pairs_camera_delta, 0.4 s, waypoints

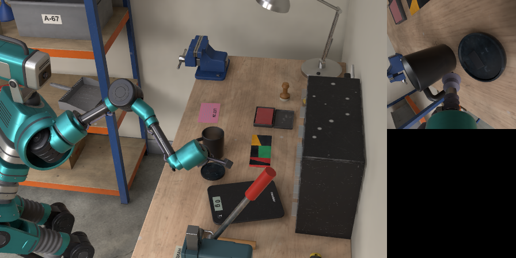R 55 93 1807, 31 11 95, -7 99 -9, 40. Camera 2134, -5 -79 -61

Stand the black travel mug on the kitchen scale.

position x=-9 y=-17 z=+9 rotation rx=+11.4 ry=+4.4 rz=-22.1
